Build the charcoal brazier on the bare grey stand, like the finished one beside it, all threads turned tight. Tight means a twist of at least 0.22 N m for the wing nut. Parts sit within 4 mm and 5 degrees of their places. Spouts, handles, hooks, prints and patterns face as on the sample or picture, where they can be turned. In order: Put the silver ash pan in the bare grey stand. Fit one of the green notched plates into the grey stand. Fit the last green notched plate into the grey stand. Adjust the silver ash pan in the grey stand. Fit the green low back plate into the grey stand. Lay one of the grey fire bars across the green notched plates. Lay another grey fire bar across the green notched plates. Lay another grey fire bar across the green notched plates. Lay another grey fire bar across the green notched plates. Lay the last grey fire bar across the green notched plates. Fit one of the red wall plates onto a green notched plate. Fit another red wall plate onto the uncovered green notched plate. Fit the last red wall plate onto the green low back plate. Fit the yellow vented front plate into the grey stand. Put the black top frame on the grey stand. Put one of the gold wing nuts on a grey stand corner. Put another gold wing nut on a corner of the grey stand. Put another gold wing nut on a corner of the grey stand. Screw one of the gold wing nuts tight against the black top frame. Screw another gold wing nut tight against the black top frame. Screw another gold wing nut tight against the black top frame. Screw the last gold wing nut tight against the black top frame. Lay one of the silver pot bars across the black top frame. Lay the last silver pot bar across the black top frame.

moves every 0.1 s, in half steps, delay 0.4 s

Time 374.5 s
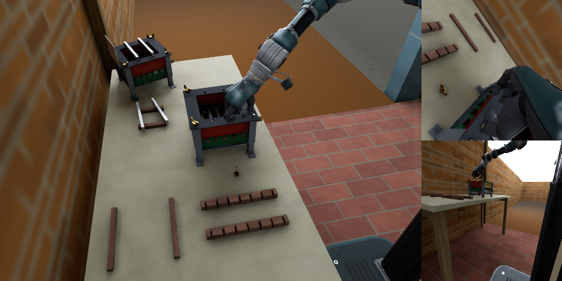C543 R515653429492599511412498452014t518526606i518568608m507544574r491540566l479539560e598569485

R501602482e479556456
R503588486502500502500
R503566490
R502538494
R502514498
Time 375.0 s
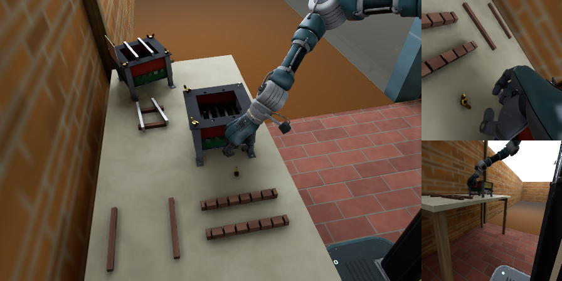C543 R514678416493599515411500455014t518526606i518568608m507544574r491540566l479539560e587584473

R502502500
hold
hold
hold
hold
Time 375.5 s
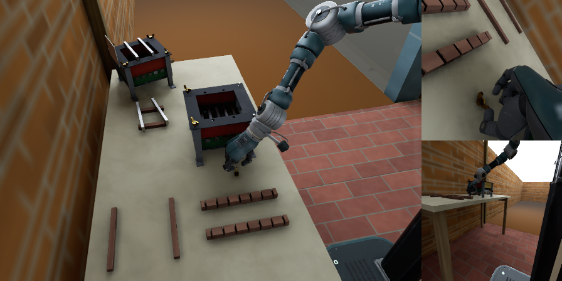C543 R514691414492598516411500455014t518526606i518568608m507544574r491540566l479539560e585593466

R500498498
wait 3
R500508496
R498520496
R498528496
R500530498
R502528498
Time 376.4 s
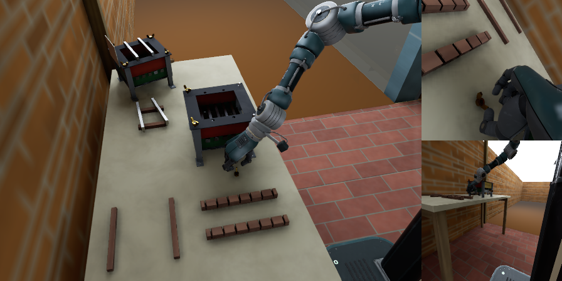C543 R514691414492598516411500455014t518526606i518568608m507544574r491540566l479539560e585593466

R504524498
R504514498
R502504498
hold
hold
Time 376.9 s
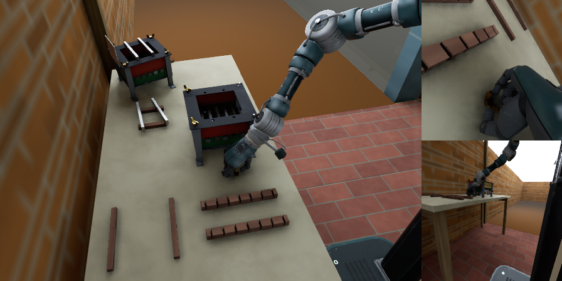C543 R513699414492598516411500455014t518526606i518568608m507544574r491540566l479539560e585598462

Rt500505500i500496501
hold
Ri500496501
Rt500502500i501495500
Ri501495500
Rt500502500i501495500
Rt500503500i500496501
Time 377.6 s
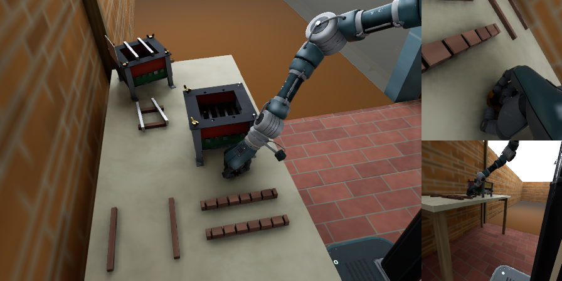C543 R513700414492598516411500455009t518530606i518565607m507544574r491540566l479539560e585599461

Rt500499499i499500500
Rt500500499i500499499m500500498r500501498l500500498
Rm500500497r500500497
Rt500503499i500498499m500500497l501500497
Ri500498500m500500497r499500497
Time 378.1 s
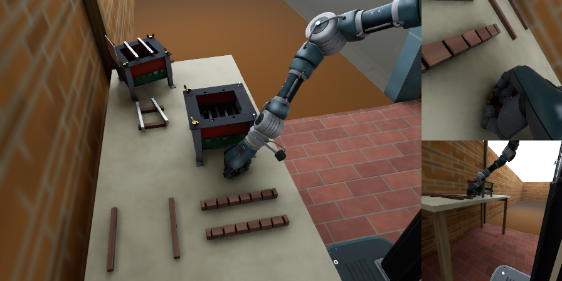C543 R513700414492598515411500455004t517532607i518559608m507544574r491540566l479539560e585599461

Rm500500497l500501498
Rr500501498
Rr500501499
hold
hold
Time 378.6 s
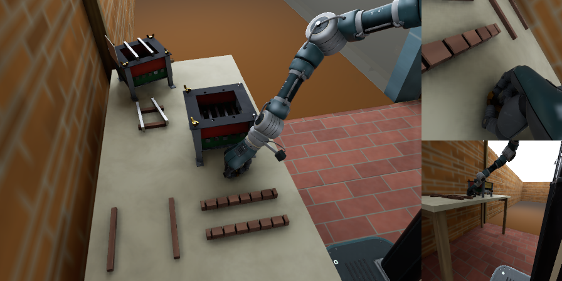C543 R513700414492598516411500455004t517532606i518559607m507544571r491540563l479539557e585599461

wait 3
R502478500
R502452502
R500422504e495448532
R504406506500498500500e497436538
R503394510e505432543
R503392512e511436541
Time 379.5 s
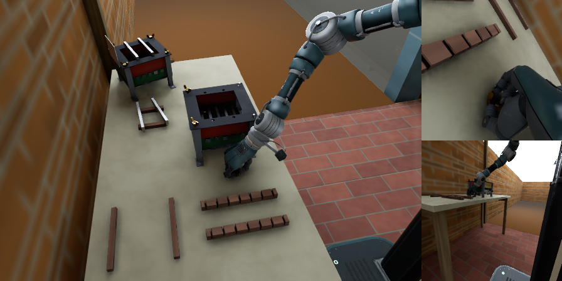C543 R514699414492598516411500455003t517533606i518560608m507544568r490541561l478540555e585598462

R503394516500498500500e517438539
R504396524e521440538
R507404541500496500500i501497498
R507418559500494498500
R510448581500492498500
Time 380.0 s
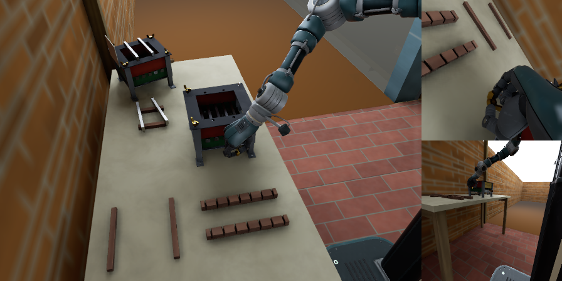C543 R514674417492598515411500454003t517533606i518560608m507544568r490541561l478540555e586583473

R510474597500492500500
R512490603500490500500
R512494605500490500500
R510494605500490500500
R512496603500490500500
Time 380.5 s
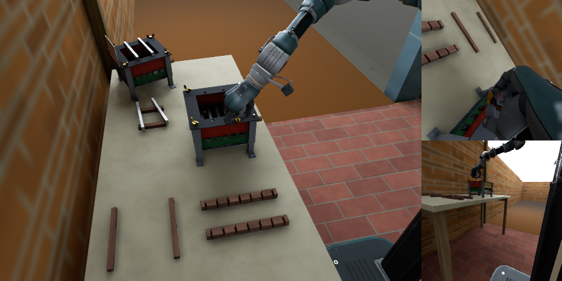C543 R515651430492598515413500450003t517533606i519559607m507544568r490541561l478540555e596569484

R512496603500490500500
R514498603500490500500
R512496599500490500500t501500500i500497499
R511498591502490500500
R508506571502492500500
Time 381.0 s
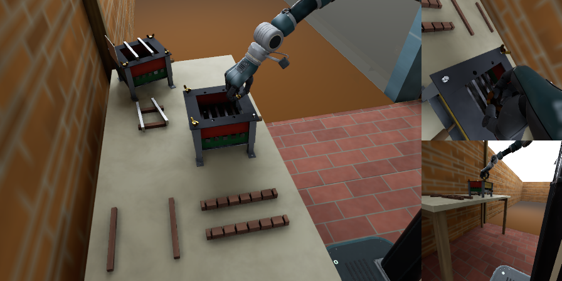C543 R517650459490599514418500443003t517533606i519559607m507544568r490541561l478540555e609564491

R506514545
R504510520500498500500
hold
hold
hold
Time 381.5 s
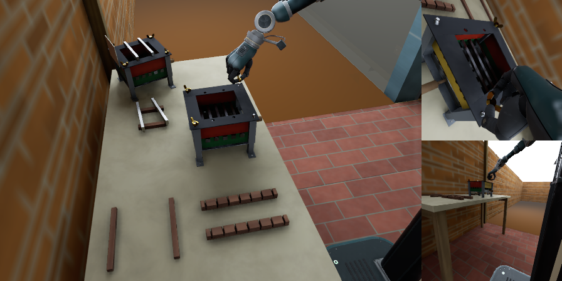C543 R519650485489599513423500437004t518533606i518559607m507544568r490541561l478540555e614564493

hold
hold
R504500498500502502500
R504502498502504502500
R504504498502506502500
R502508496502506502500
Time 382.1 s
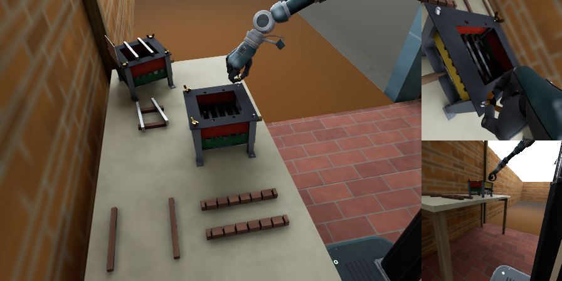C543 R520652488489599513423500436004t518533606i518559607m507544568r490541561l478540555e613565493

R502512496
R502512496
R502512498500500502500
R504512498
R502508496
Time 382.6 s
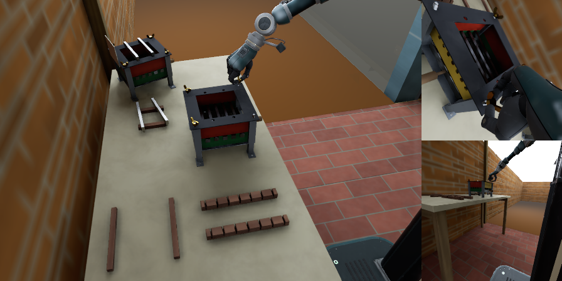C543 R520654488488598515421500439004t518533606i518559607m507544568r490541561l478540555e614565493

R502504496
Rt499501500
hold
hold
R504502496500506498500
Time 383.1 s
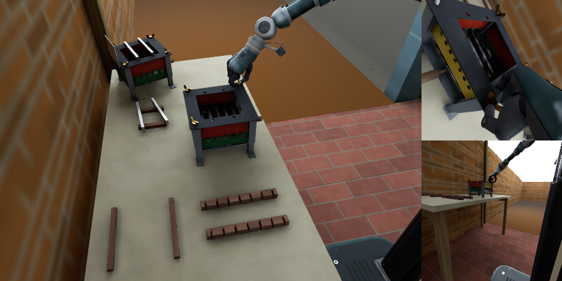C543 R520657488487598515421499439003t518533606i518559607m507544568r490541561l478540555e613566493

R502502498500514498500
R502500498500520500500
R504500496502522500500
R504500498502520500500
R502500498500514500500
R502500496500508500500
hold
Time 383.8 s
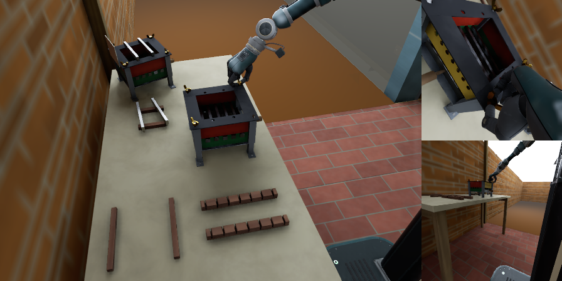C543 R520657488489598515416499446003t518533606i518559607m507544568r490541561l478540555e613565493

hold
hold
Ri500499500
Rt500501500i500499500
Rt500499500i500501500
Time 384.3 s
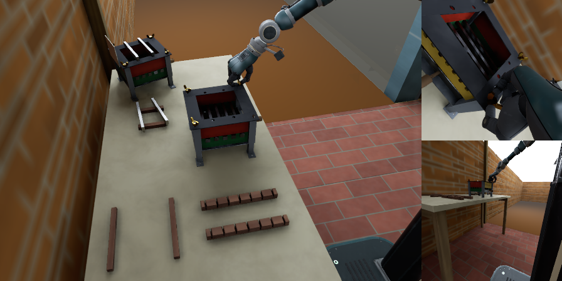C543 R520657489491598517410499456003t517533606i518559607m507544568r490541561l478540555e614565493

Rt500498500i500502500
Rt500497501i500503500
Rt500496501i499503500
Rt500493501i499506500m500500502r500500502l500500501
Rt500493501m500500504l500500502
Rt500495500i499504501m500500505r500500502
Rt501497499m499500503r500500502l500500502
Rt501502499m499500503r500500502
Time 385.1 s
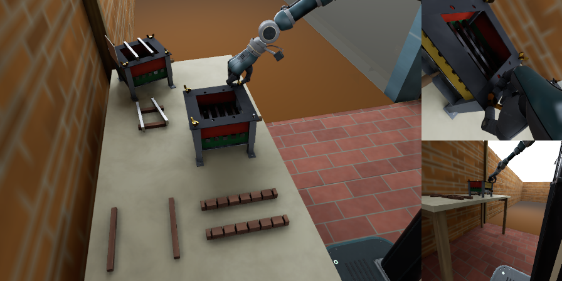C543 R520657489491598517410499456009t517529607i518562607m507544568r490541561l478540555e614565493

Rt500503499m499500503r500500502
Rm500500503
Rm500500503r500499501l501499501
Rr500499501
R504490498
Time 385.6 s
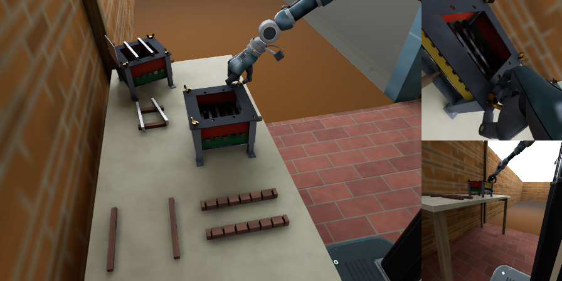C543 R520657488491598517410499456016t518524607i517567608m506544573r490541564l478540558e614565493

R504474498
R502458496
R502448494m500500499
R502448494m500500498
R502456494
R502470496
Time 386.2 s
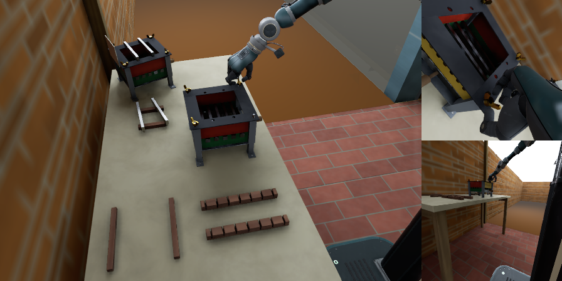C543 R520654489491598517410499456014t517526606i517568608m506544576r490540566l479539559e615564494

hold
R502496496
hold
hold
hold
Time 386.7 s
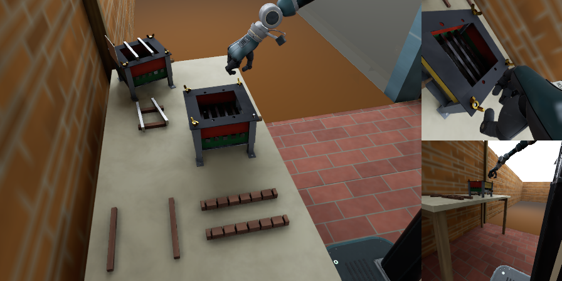C543 R520643489491598517410499456014t517526606i517568608m506544574r490540566l479539559e619561495

R504498496
hold
R504498494
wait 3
B501499500
B505495500
R502498498 B510489500
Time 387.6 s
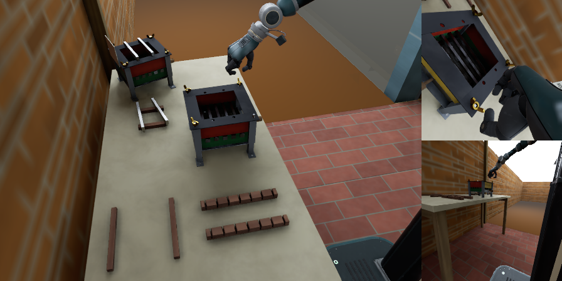C543 R520644488491598517410499456014t517526606i517568608m506544574r490540566l479539559e620561495

B516483500
B521477500
B526472499
B530467499
B534464499
B537461500
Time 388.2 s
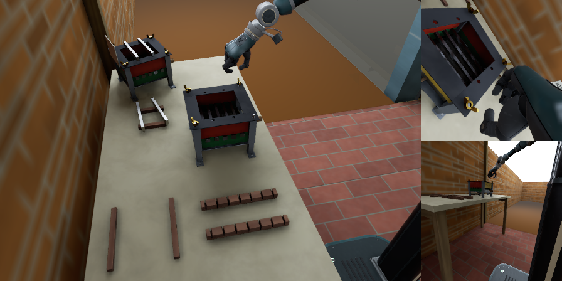C543 R516643491491598517410499456014t517526606i517568608m506544574r490540566l479539559e615561498

B539458499
B540456499
B541455499
B542455499
B542455499
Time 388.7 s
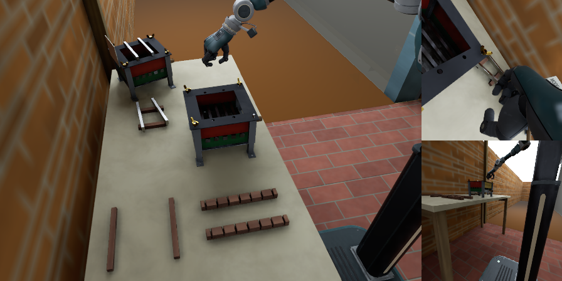C543 R496644506491598517410499456014t517526606i517568608m506544574r490540566l479539559e596561513

B541456499
B539458500
B537461500
B533464500
B530468499
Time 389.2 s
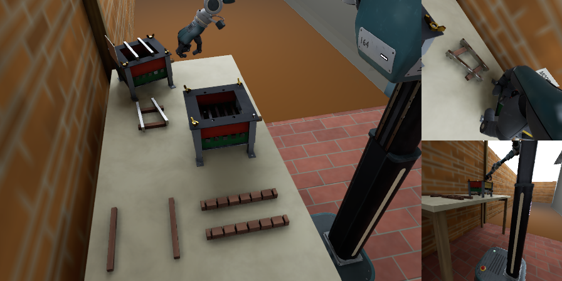C543 R470644527491598517410499457014t517526606i517568608m506544574r490540566l479539559e570561533

B526473499
B521478499
B516483500
B511488500
B505494500
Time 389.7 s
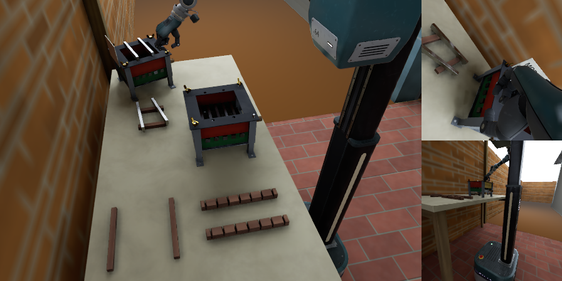C543 R447644544491598517410499457014t517526606i517568608m506544574r490540566l479539559e548561550

hold
hold
hold
hold
hold
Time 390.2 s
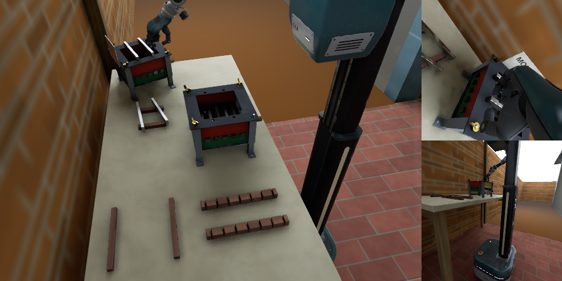C543 R438644551491598517410499457014t517526606i517568608m506544574r490540566l479539559e539561556

hold
hold
hold
hold
hold
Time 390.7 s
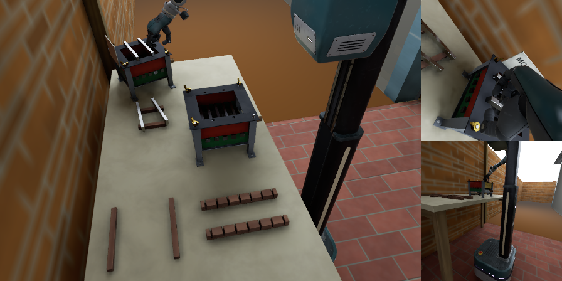C543 R439644550491598517410499457014t517526606i517568608m506544574r490540566l479539559e538561556

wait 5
Re498504498
hold
Re498502498
Re496502498
Re496502498
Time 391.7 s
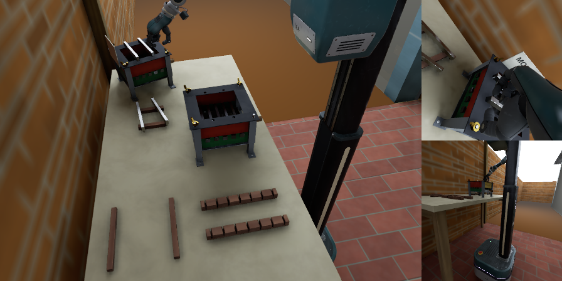C543 R439644550491598517410499457014t517526606i517568608m506544574r490540566l479539559e538561556

Re496502498
Re496502498
Re496502498
Re496502498
Re498502498
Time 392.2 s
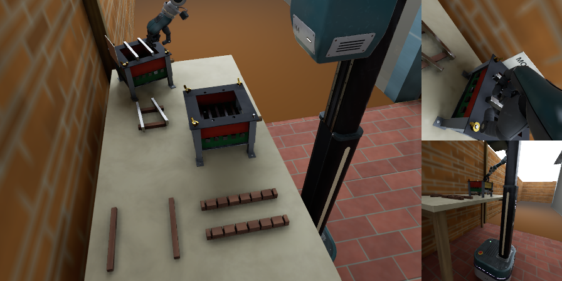C543 R439643550491598517410499457014t517526606i517568608m506544574r490540566l479539559e539561556

Re498502498
Re498502498
R504500498e498502498
Re498502498
Re498502498
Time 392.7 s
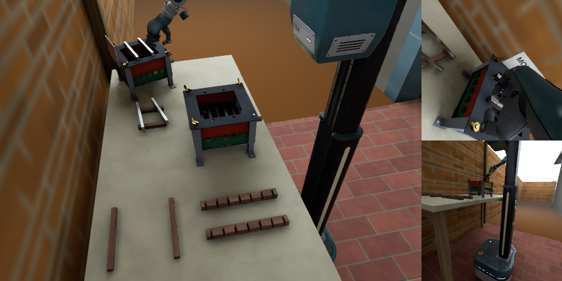C543 R439644550491598517410499457014t517526606i517568608m506544574r490540566l479539559e539562556

Re498502498
R513504491498496502500e502500500
R526514482496490504500e508496501
R540530471492482505500e512496503
R551542462489474507500e510498503
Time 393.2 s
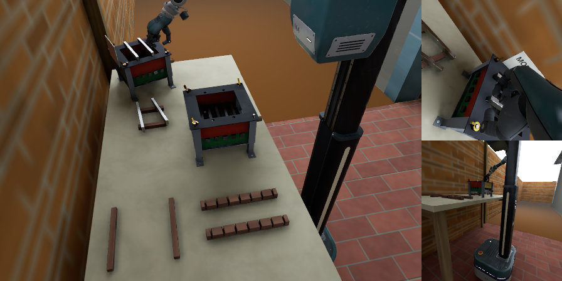C543 R439644551491598517410499457014t517526606i517568608m506544574r490540566l479539559e539562556

R560548459487470507500
R562548457485470507500
R560548457485468507500e492510497
R560550457485468507500
R558548455483468507500
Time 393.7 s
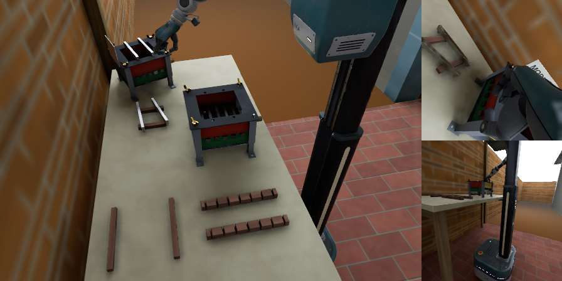C543 R447651544485598509418492444014t517526606i517568608m506544574r490540566l479539559e541561557

R566554457481466507500
R574556448475460506500
R579558440474456504500
R564556451478464502500
R551554460478468500500
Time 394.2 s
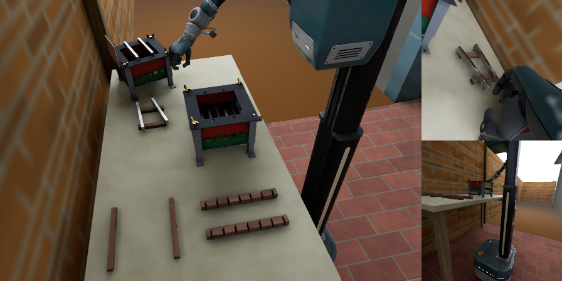C543 R461665535481598495435484426014t517526606i517568608m506544574r490540566l479539559e545566558

R541546467478472500500e453544490
R528536476480480500500
R515522487484490503500
R506510495
hold
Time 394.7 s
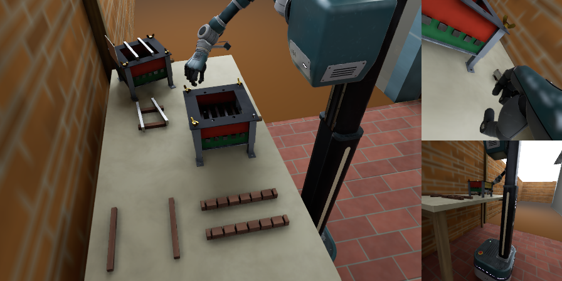C543 R478678522485596478459474412014t517526606i517568608m506544574r490540566l479539559e551582558

R502498498
hold
hold
hold
hold
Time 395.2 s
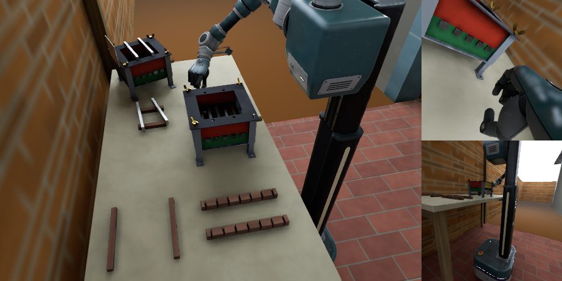C543 R482683519488594468468465412014t517526606i517568608m506544574r490540566l479539559e552592558

hold
R502500498
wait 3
B496500500
B488500500
B477500500
B467500500
B457500499
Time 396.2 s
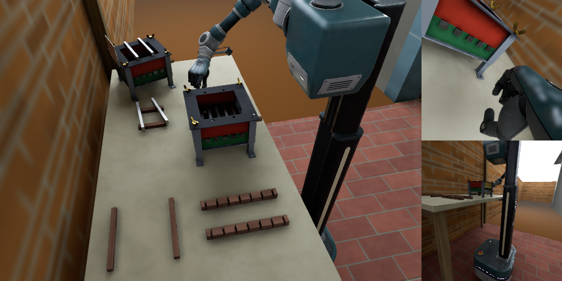C543 R482683519488594468468466412014t517526606i517568608m506544574r490540566l479539559e552592558

B449500499
R504498498 B444500500
B441500500
B439500500
B439500500
